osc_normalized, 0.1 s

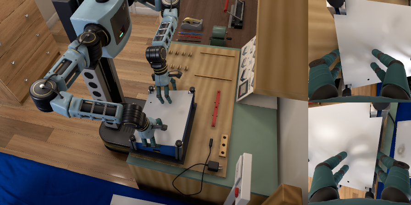R 388 -439 919, 24 24 -94, 6 -97 -23, 63, tips 19 -36 131, 19 43 130, -19 43 130, -19 -36 131. L 389 -226 921, 25 -21 -95, -5 -98 20, 70, tips 19 35 131, 19 -50 131, -19 -51 131, -19 36 131. Base. Camera 587 -896 1793, -23 56 -79, 96 27 -9

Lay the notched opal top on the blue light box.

[-0.003, -0.005, -0.001, 0.000, 0.000, 0.000, -0.13, 0.000, -0.008, 0.000, 0.000, 0.025, 0.000, 0.000, 0.025, 0.000, 0.000, -0.008, 0.000, -0.002, 0.009, 0.000, 0.000, 0.000, 0.000, -0.25, 0.000, 0.007, 0.000, 0.000, -0.025, 0.000, 0.000, -0.025, 0.000, 0.000, 0.009, 0.001, 0.000, 0.000, 0.000]
